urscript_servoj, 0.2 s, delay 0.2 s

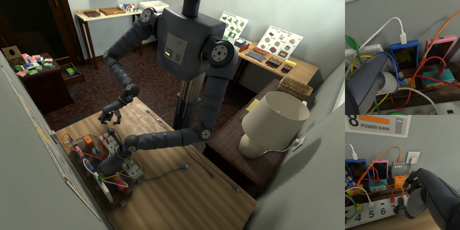R joints 37 33 -83 114 -12 -85 126, 479 -74 152, 39 31 -87, 81 -56 16, 15, tips 18 25 106, 17 68 108, 6 44 74, -10 40 66, -21 39 60. L joints 31 21 -48 77 23 -47 63, 604 75 79, 2 -44 -90, -98 -19 8, 0, tips 0 -48 119, 19 -37 120, 7 -45 63, -10 -43 56, -22 -41 51. Torso joints 886. Base. Camera 708 497 856, -56 -42 -72, -69 71 12
servoj([0.6531, 0.5799, -1.4550, 1.9939, -0.2174, -1.4818, 2.2037]) # right
rq_move(214) # right
set_thumb([0.018, 0.025, 0.106]) # right
set_index([0.017, 0.068, 0.108]) # right
set_middle([0.006, 0.044, 0.074]) # right
set_ring([-0.010, 0.040, 0.066]) # right
set_little([-0.021, 0.039, 0.060]) # right
servoj([0.5378, 0.3645, -0.8379, 1.3381, 0.4011, -0.8232, 1.0935]) # left
rq_move(255) # left
set_thumb([0.000, -0.048, 0.119]) # left
set_index([0.019, -0.037, 0.120]) # left
set_middle([0.007, -0.045, 0.063]) # left
set_ring([-0.010, -0.043, 0.056]) # left
set_little([-0.022, -0.041, 0.051]) # left
set_torso([0.886])
set_base([0.000, 0.000, 0.0000])

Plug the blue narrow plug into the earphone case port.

servoj([0.6536, 0.5803, -1.4546, 1.9942, -0.2165, -1.4817, 2.2034]) # right
rq_move(213) # right
set_thumb([0.017, 0.025, 0.106]) # right
set_little([-0.021, 0.039, 0.059]) # right
servoj([0.5395, 0.3633, -0.8384, 1.3402, 0.4007, -0.8363, 1.0928]) # left
rq_move(228) # left
set_thumb([0.010, -0.026, 0.124]) # left
set_index([0.015, -0.064, 0.125]) # left
set_middle([0.007, -0.044, 0.071]) # left
set_ring([-0.010, -0.040, 0.065]) # left
set_little([-0.022, -0.039, 0.056]) # left
set_base([0.000, 0.000, 0.0001])
